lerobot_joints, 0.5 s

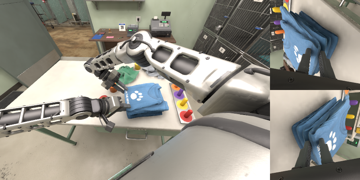R joints 90 -2 -130 46 116 -110 -111, 445 -149 928, -51 -54 -66, -23 -66 72, 20. L joints 78 23 -107 113 59 -28 90, 333 -110 927, 5 -74 -67, 23 66 -72, 20. Torso joints 455. Base. Head -29 49. Camera 109 -37 1325, 58 -32 -75, -48 -88 0
{"right_j1.pos": 89.6, "right_j2.pos": -2.4, "right_j3.pos": -130.0, "right_j4.pos": 46.5, "right_j5.pos": 115.7, "right_j6.pos": -110.1, "right_j7.pos": -111.2, "right_grip.pos": 18, "left_j1.pos": 78.3, "left_j2.pos": 23.3, "left_j3.pos": -106.6, "left_j4.pos": 113.2, "left_j5.pos": 59.3, "left_j6.pos": -27.9, "left_j7.pos": 89.7, "left_grip.pos": 18, "t1.pos": 455.2, "forward.pos": 0.0, "left.pos": 0.0, "turn_left.pos": 0.0, "pan.pos": -28.5, "tilt.pos": 48.7}

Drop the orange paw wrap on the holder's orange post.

{"right_j1.pos": 86.6, "right_j2.pos": -8.8, "right_j3.pos": -129.9, "right_j4.pos": 35.4, "right_j5.pos": 115.3, "right_j6.pos": -113.3, "right_j7.pos": -114.5, "right_grip.pos": 18, "left_j1.pos": 81.8, "left_j2.pos": 27.7, "left_j3.pos": -109.7, "left_j4.pos": 114.8, "left_j5.pos": 64.7, "left_j6.pos": -24.4, "left_j7.pos": 84.5, "left_grip.pos": 18, "t1.pos": 454.9, "forward.pos": -0.2, "left.pos": 0.0, "turn_left.pos": 0.0, "pan.pos": -28.4, "tilt.pos": 48.7}
